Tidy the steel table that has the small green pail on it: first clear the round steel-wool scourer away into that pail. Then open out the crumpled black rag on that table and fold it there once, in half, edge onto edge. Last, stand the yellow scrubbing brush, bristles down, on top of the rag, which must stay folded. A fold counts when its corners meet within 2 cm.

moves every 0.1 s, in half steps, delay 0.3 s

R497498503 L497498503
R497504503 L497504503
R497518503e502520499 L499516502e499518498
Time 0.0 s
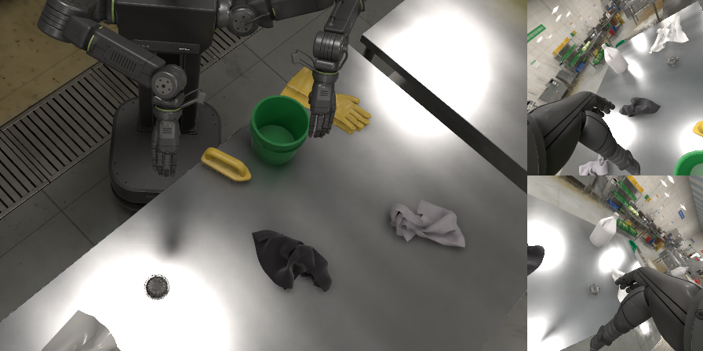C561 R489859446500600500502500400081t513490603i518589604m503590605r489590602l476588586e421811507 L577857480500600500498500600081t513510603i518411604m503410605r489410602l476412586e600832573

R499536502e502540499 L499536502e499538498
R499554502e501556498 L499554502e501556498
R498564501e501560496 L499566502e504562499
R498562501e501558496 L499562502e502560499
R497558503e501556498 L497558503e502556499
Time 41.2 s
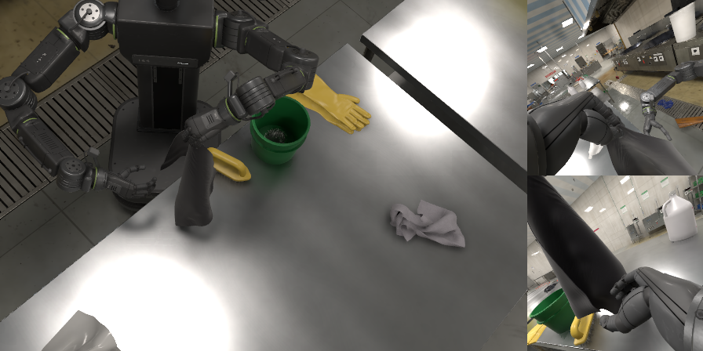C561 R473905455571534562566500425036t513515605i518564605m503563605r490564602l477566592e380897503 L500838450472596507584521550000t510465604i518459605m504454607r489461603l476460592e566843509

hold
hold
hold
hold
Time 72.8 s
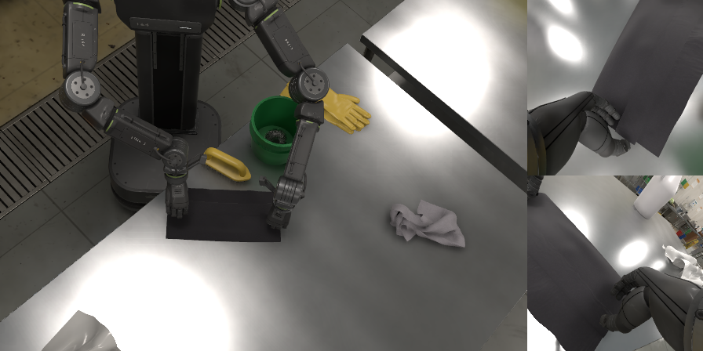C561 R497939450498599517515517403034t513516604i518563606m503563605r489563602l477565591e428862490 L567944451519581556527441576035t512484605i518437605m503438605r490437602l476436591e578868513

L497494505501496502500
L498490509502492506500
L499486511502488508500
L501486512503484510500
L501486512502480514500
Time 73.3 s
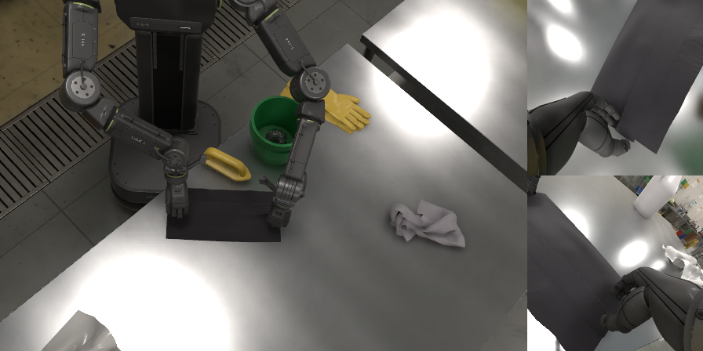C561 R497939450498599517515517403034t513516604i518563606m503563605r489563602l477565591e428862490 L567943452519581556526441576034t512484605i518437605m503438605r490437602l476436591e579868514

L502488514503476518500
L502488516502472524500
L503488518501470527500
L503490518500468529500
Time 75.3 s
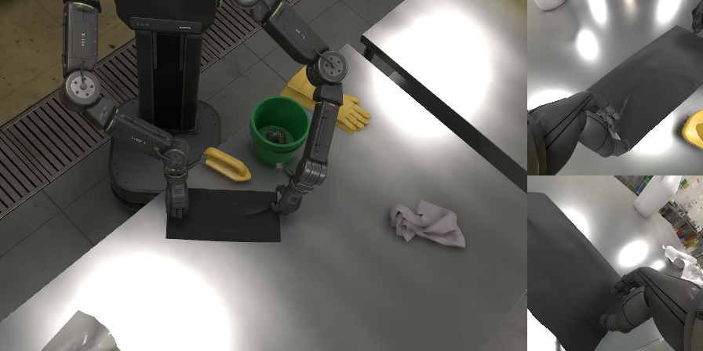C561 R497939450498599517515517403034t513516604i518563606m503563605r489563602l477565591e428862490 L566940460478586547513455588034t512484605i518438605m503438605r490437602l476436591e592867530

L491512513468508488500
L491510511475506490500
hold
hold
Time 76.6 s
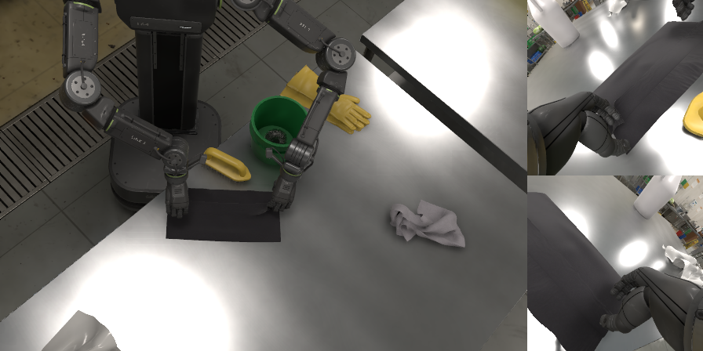C561 R497939450498599517515517403034t513516604i518563606m503563605r489563602l477565591e428862490 L565944462489597523515479597034t512484605i518438605m503438605r490437602l476436591e597865539

L496484495499504498500
L496486495500504500500
L497490497
hold
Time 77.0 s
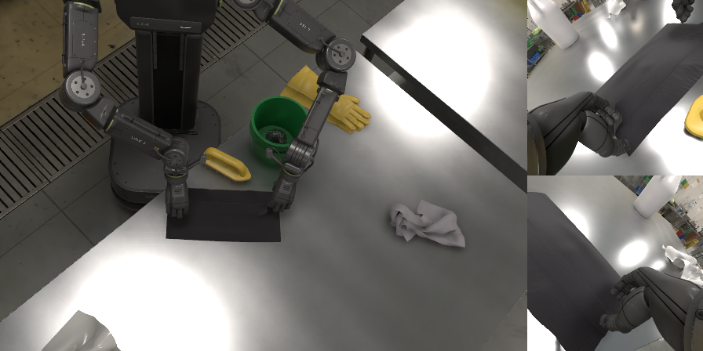C561 R497939450498599517515517403034t513516604i518563606m503563605r489563602l477565591e428862490 L565942461490597523517479596034t512484605i518438605m503438605r490437602l476436591e597865538

hold
hold
L500498500500498506500
L500498500501496512500
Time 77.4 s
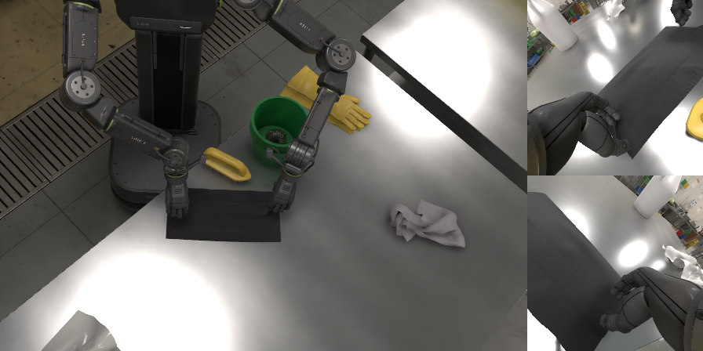C561 R497939450498599517515517403034t513516604i518563606m503563605r489563602l477565591e428862490 L564941460490597523518479596034t512484605i518438605m503438605r490437602l476436591e597864538

L502500501502492524500
L504502501505488532500
L508504498507486540500
L508504498505484542500
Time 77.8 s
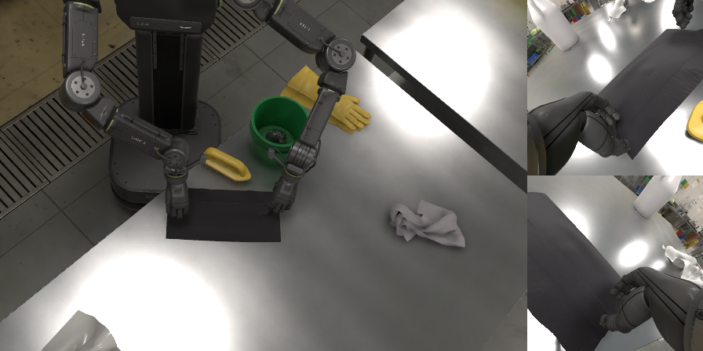C561 R497939450498599517515517403034t513516604i518563606m503563605r489563602l477565591e428862490 L565941460486596523518479596034t512484605i518438605m503438605r490437602l476436591e597864538

L508504498506484544500
L506504498505484542500
L504504499503486534500
L502502499503490526500
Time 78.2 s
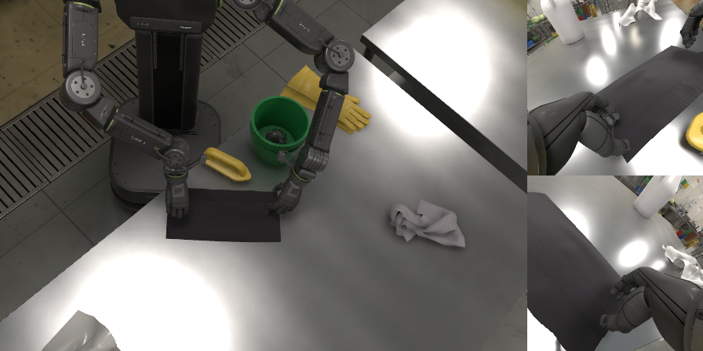C561 R497939450498599517515517403034t513516604i518563606m503563605r489563602l477565591e428862490 L565942460464590525515479597034t512484605i518438605m503438605r490437602l476436591e596866538

L501500502500494516500
hold
hold
hold
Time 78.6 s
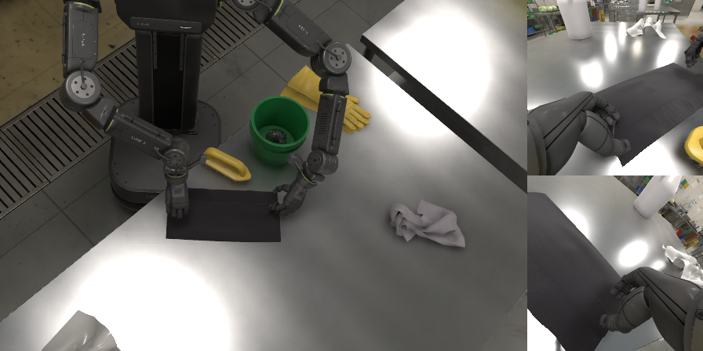C561 R497939450498599517515517403034t513516604i518563606m503563605r489563602l477565591e428862490 L565942459446581524512479597034t512484605i518438605m503438605r490437602l476436591e595870539

hold
L498500499t500496500i500503500m500503500r500503500l500504500
L497500497t500494500i500505500m500505500r500505500l500506500
L496502495t500494500i500505500m500505500r500505500l501506500
L498502494t500494500i500505500m500505500r500505500l501506500
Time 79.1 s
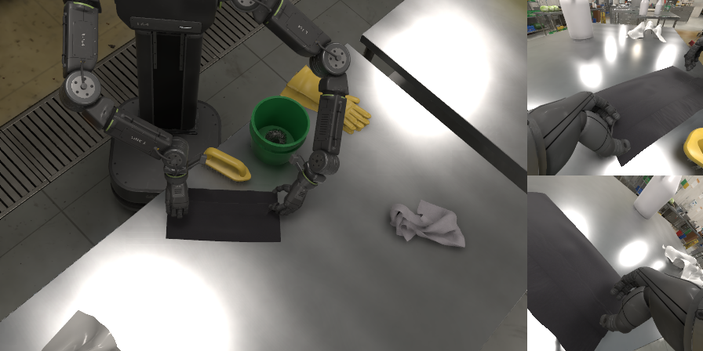C561 R497939450498599517515517403034t513516604i518563606m503563605r489563602l477565591e428862490 L566942459444579523512480597034t512484605i518438605m503438605r490437602l476436591e594871539

L498502494t500495500i500505500m500505500r500505500l500505500
L496502495t500495500i500505500m500505500r500505500l500505500
L496502495t500495500i500505500m500505500r500505500l500504500
L496502495t500495500i500506500m500505500r500505500l500504500
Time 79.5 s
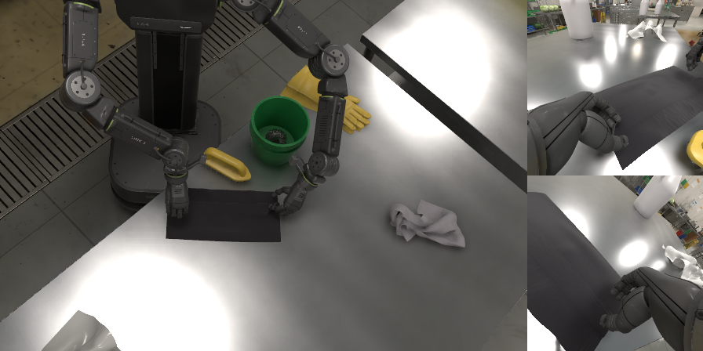C561 R497939450498599517515517403034t513516604i518563606m503563605r489563602l477565591e428862490 L565943458444579523512480597021t513477605i518444605m503444605r490443602l477443591e594872538

L498500492t500494500i500506500m500505500r500505500l500504500
L498498492t500494500i500506500m500505500r500505500l500504500
L496498493t500494500i500506500m500505500r500505500l500504500
L496500495t500494500i500506500m500506500r500505500l500504500
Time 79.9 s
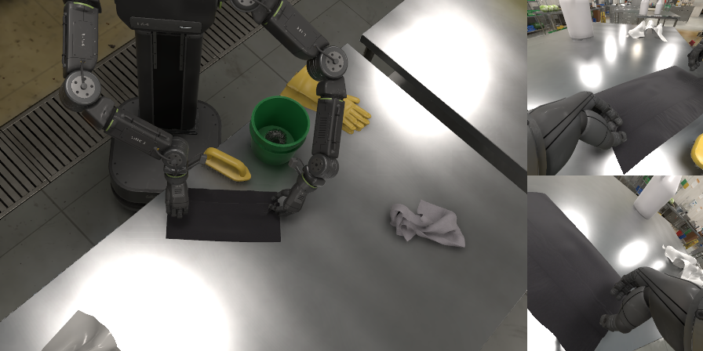C561 R497939450498599517515517403034t513516604i518563606m503563605r489563602l477565591e428862490 L565943457444579523512480597009t513471605i518450606m503450605r490449602l477449591e593873537

Lt500494500i500507499m500506500r500505500l500505500
Lt500493499i500506498m500506500r500505500l500505500
Lt501489497i499506498m501503499r500506500l500506500
Lt503472488i498515493m501508495
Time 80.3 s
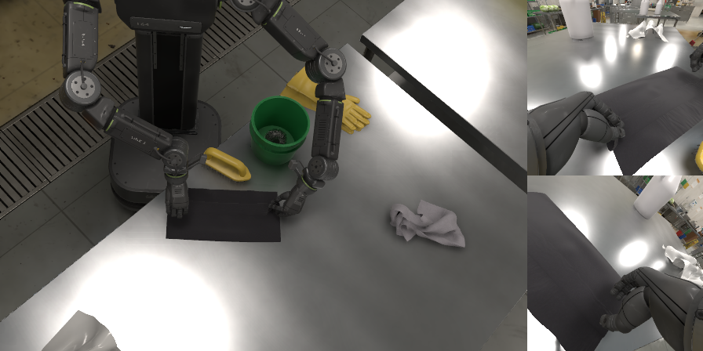C561 R497939450498599517515517403034t513516604i518563606m503563605r489563602l477565591e428862490 L565944456444579523512480597000t513465605i518456606m503456606r490455602l477454591e592873536

Lt506460477i496522488m502512493
Lt507458473i497525486m502514492
hold
Lt508466476m503513492
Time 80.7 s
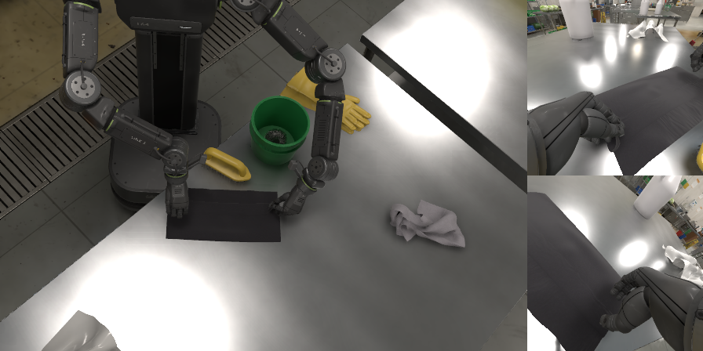C561 R497939450498599517515517403034t513516604i518563606m503563605r489563602l477565591e428862490 L565944455444579523512480597000t511460604i518458605m502458606r490462602l476460592e592874535

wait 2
L498484501
L496468499
L493450498e515472502
L489440497498500501500e518468504
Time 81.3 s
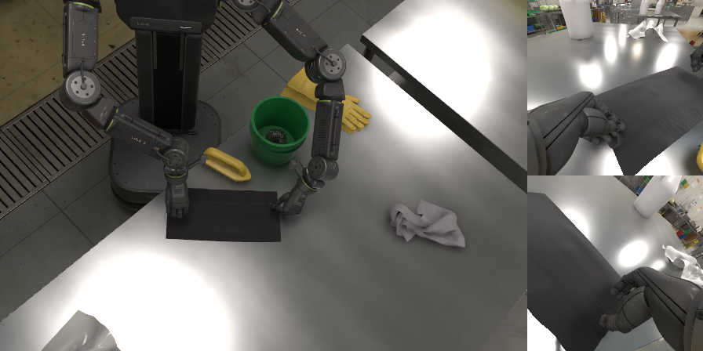C561 R497939450498599517515517403034t513516604i518563606m503563605r489563602l477565591e428862490 L565944455444579523512480597000t511455602i518460605m503459606r490462602l476460592e592874535

L486432495495500504500e519468507
L482428496493500506500
L482434496491500506500
L484442496493498506500
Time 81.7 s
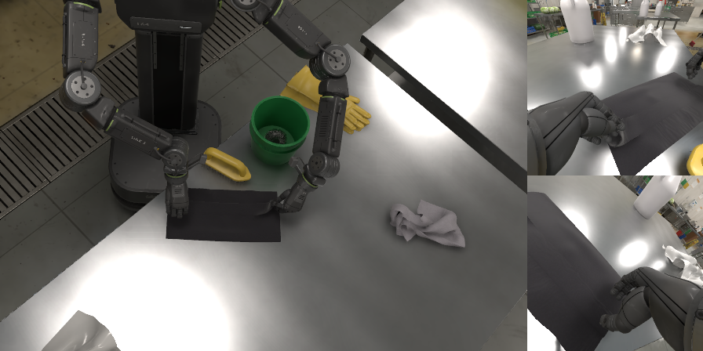C561 R497939450498599517515517403034t513516604i518563606m503563605r489563602l477565591e428862490 L564936455444579523512480597000t511455602i518460605m503459606r490462602l476460592e594870536

L487460497495500504500
hold
hold
hold
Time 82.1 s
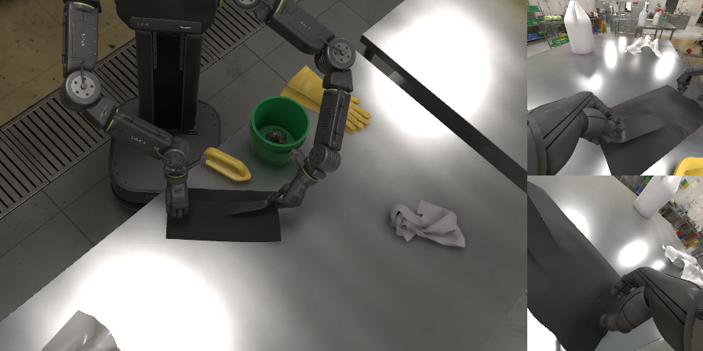C561 R497939450498599517515517403034t513516604i518563606m503563605r489563602l477565591e428862490 L562926454441578519512485598000t511455602i518460605m503459606r490462602l476460592e597865539

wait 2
R506498498502496499500 L498494501
R512498492505490496500 L499490496
R522498488507484496500 L500484492
R527496484509480495500 L499482490
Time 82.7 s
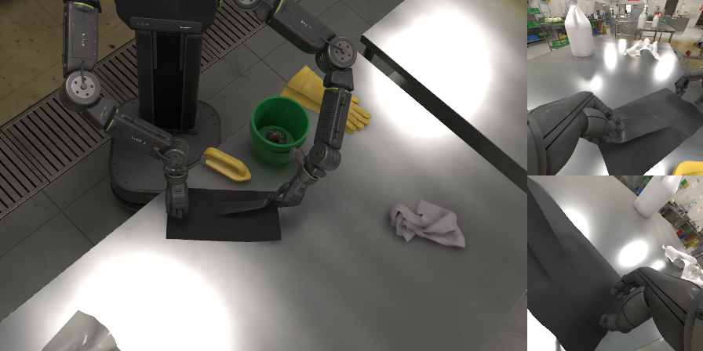C561 R497939450498599517515517403034t513516604i518563606m503563605r489563602l477565591e428862490 L561925453441578519512485598000t511455602i518460605m503459606r490462602l476460592e597865539

R528496482511478495500 L499480488
R530496481511478495500 L499480488
R530496481511478495500 L499478488
R531496483511478495500e548522516 L499480488
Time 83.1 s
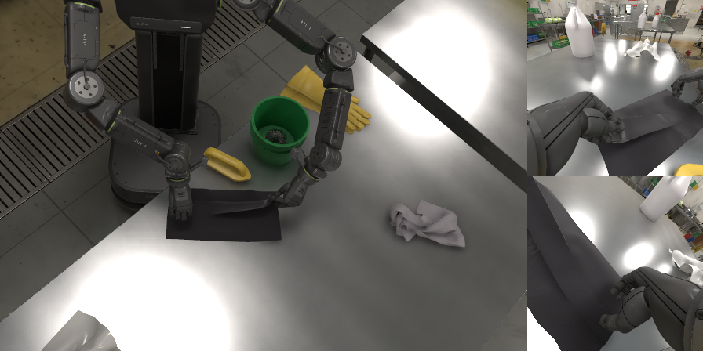C561 R500939448498598520522520405034t513516604i518563606m503563605r489563602l477565591e430862490 L561923452441578519512485598000t511455602i518460605m503459606r490462602l476460592e597864538

R527496484511480495500e548524518 L499480490
R522498488509484495500e546522518 L500484492
R512500492505488496500e535514513 L498488494
hold
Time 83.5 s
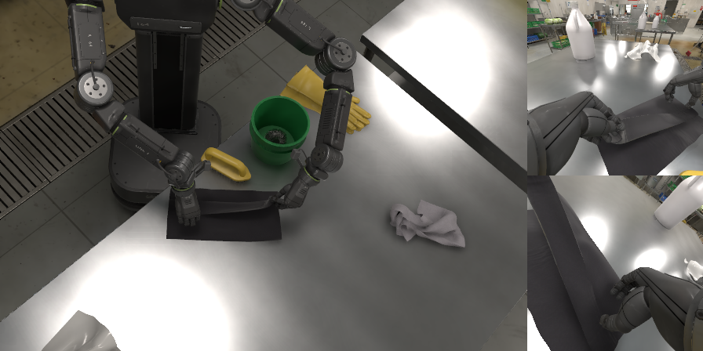C561 R506938445497596528536527411034t513516604i518563606m503563605r489563602l477565591e439865492 L562920450441578519512485598000t511455602i518460605m503459606r490462602l476460592e597864536

hold
R499498502500500500500
hold
hold
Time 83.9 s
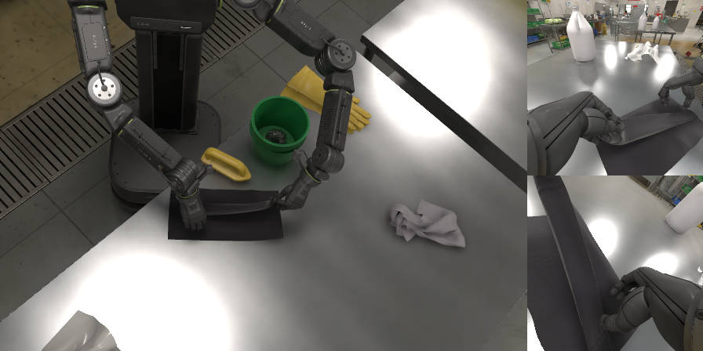C561 R508938443497595531542529414034t513516604i518563606m503563605r489563602l477565591e442866494 L562918448441578519512485598000t511455602i518460605m503459606r490462602l476460592e596863535

hold
R496508509
R496516516
R494524522e492528510
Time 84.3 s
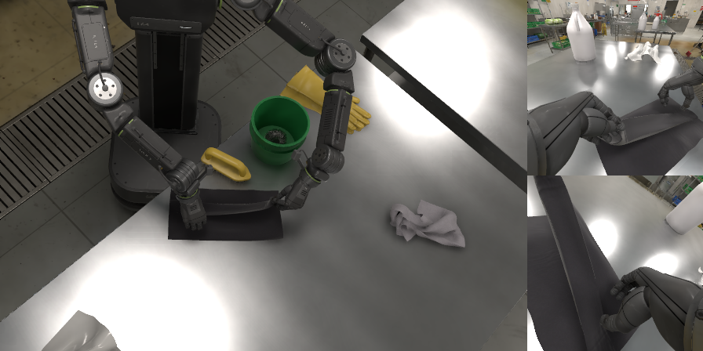C561 R508939443497595531542529414034t513516604i518563606m503563605r489563602l477565591e443866494 L562918448441578519512485598000t511455602i518460605m503459606r490462602l476460592e596863535

R493526527
R488520530
R484512533
R478504533500502500500
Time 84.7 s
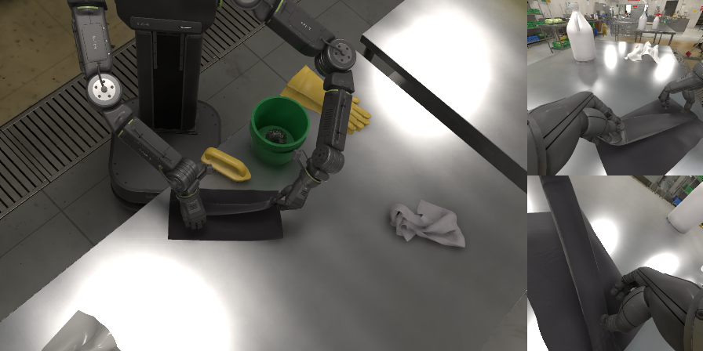C561 R508941445497595531542529414034t513516604i518563606m503563605r489563602l477565591e442868494 L562918448441578519512485598000t511455602i518460605m503459606r490462602l476460592e596863535

R473502532500504500500
R468500527500506500500
R467498523500506500500
R468496519500506500500
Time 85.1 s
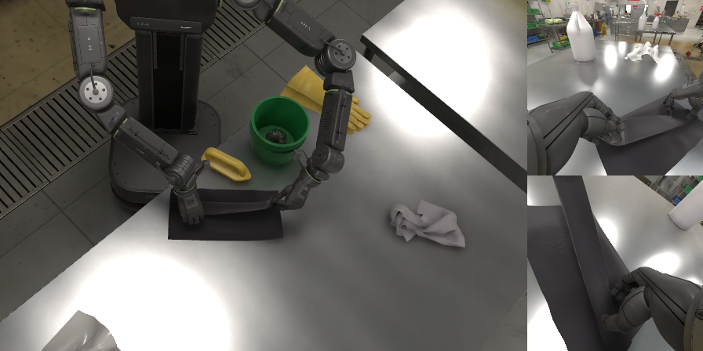C561 R506944450497595531542529414034t513516604i518563606m503563605r489563602l477565591e437871495 L562918448441578519512485598000t511455602i518460605m503459606r490462602l476460592e596863535

R471496516500506500500
R478498510
hold
L499498502
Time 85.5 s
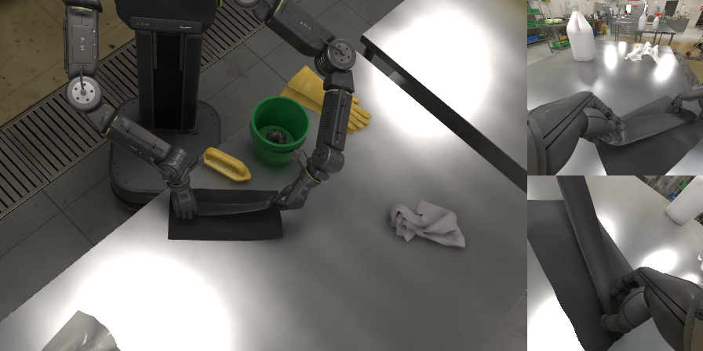C561 R500944454498595530538529412034t513516604i518563606m503563605r489563602l477565591e428872494 L562918448441578519512485598000t511455602i518460605m503459606r490462602l476460592e596863535

hold
R499498502
hold
R499492498499498498500t500495500i500505500m500505500r500505500l500505500
R503482487498494494500t500491500i500509500m500509500r500509500l500508500
R512474474498490492500 Li496522487
R524472465495484491500
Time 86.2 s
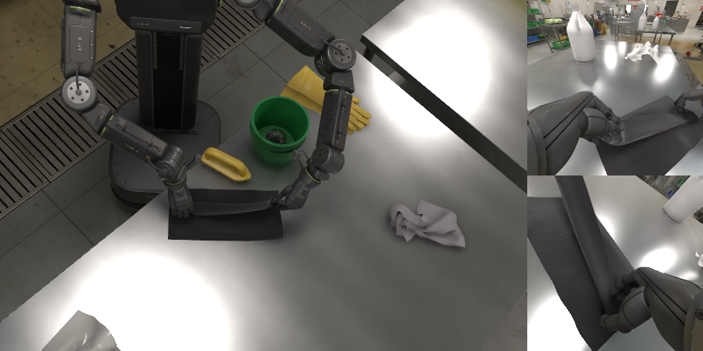C561 R499944454498595531537529412034t513516604i518563606m503563605r489563602l477565591e426872494 L562918448441578519512485598000t511455602i518460605m503459606r490462602l476460592e596863535

R539480462495482491500
R552492463495480491500l500501500
R560502469496484493500
R564512483496488495500
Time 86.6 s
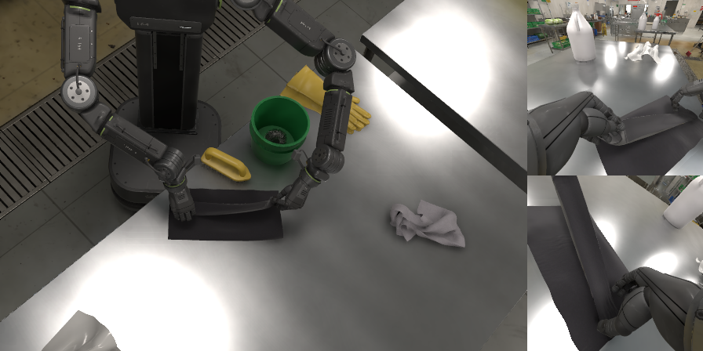C561 R501941450500595530543527414051t512508605i518571606m503571605r489571602l477573591e427871494 L562918448441578519512485598000t511454602i518460605m503459606r490462602l476460592e596863535

R558516499 Lt507468477
R546516517498496499500
R530510527
R514504536e496502499
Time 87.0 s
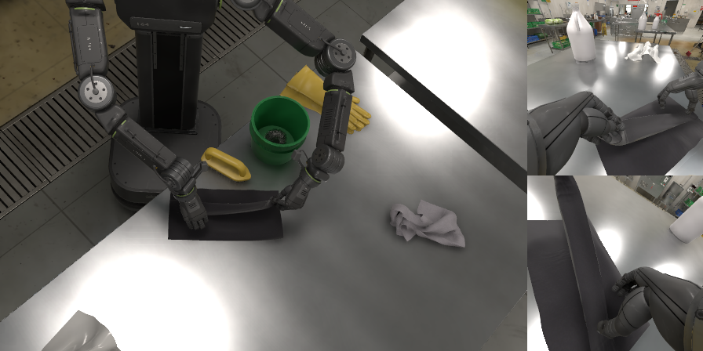C561 R511941444501596528552523418052t512507604i518571606m503572605r489572602l477574591e443871496 L562918448441578519512485598000t511454602i519460605m503459606r490462602l476460592e596863535

R498498540e471500491
R486494541e457498487
R477494537
R471494529
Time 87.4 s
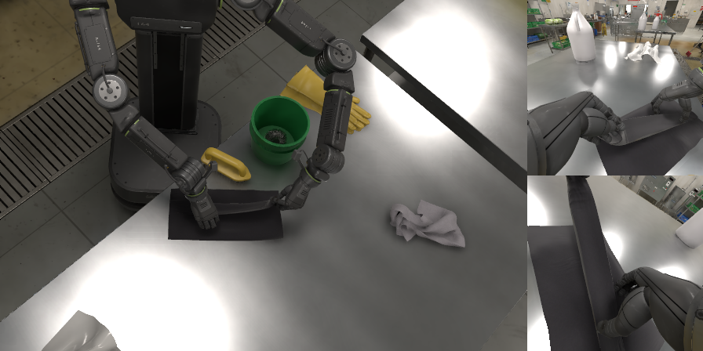C561 R517943447501596527553523419052t512507604i518571606m503572605r489572602l477574591e445872497 L562918448441578519512485598000t511454602i518460605m503459606r490462602l476460592e596863535

R468496521
R467498517
R472498512
hold
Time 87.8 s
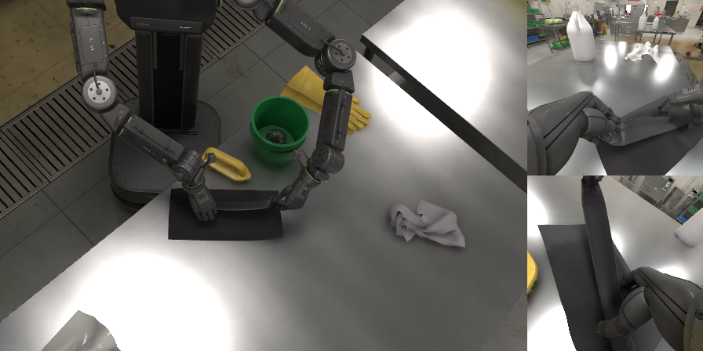C561 R514942453501596527553522418052t512507604i518571606m503572605r489572602l477574591e438872495 L562918448441578519512485598000t511454602i518460605m503459606r490462602l476460592e596864535

R489498505
hold
hold
hold
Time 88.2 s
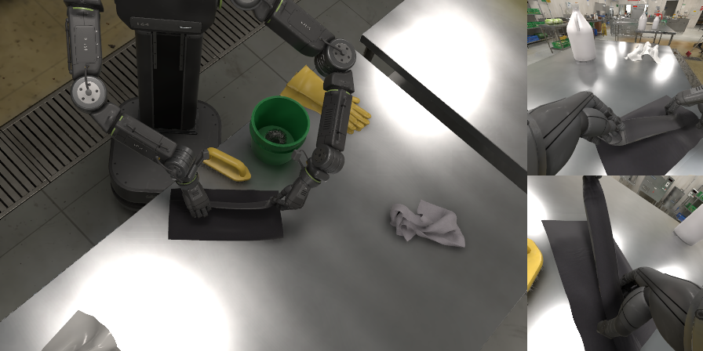C561 R510942455501596527553522418052t512507604i518571606m503572605r489572602l477574591e432872494 L562918448441578519512485598000t511454602i518460605m503459606r490462602l476460592e596864535

R488500503500502500500
R478500504
R466502505500504500500
R460502507
R456502506500506500500
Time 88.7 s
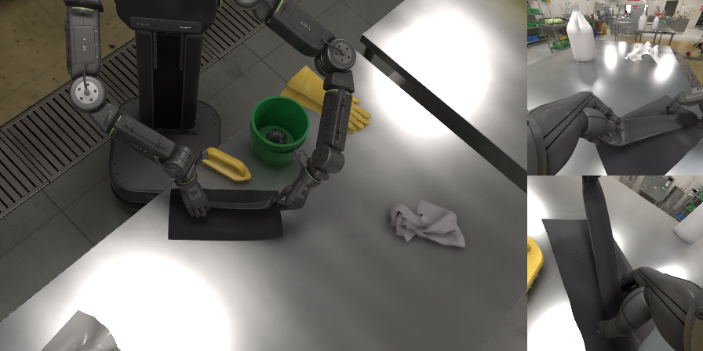C561 R509942455501596527553523418052t512507604i518571606m503572605r489572602l477574591e431872494 L562918448441578519512485598000t511454602i518460605m503459606r490462602l476460592e596864535

R456502506500506500500t500503500i500498500m500497500r500497500l500496500
R458502505498508501500t500505500i500496500m500495500r500495500l500494500
R460502505498508501500t500505500i500496500r500495500l500494500
R461502502499510502500t500505500i500495500m500495500r500495500l500496500e471496500
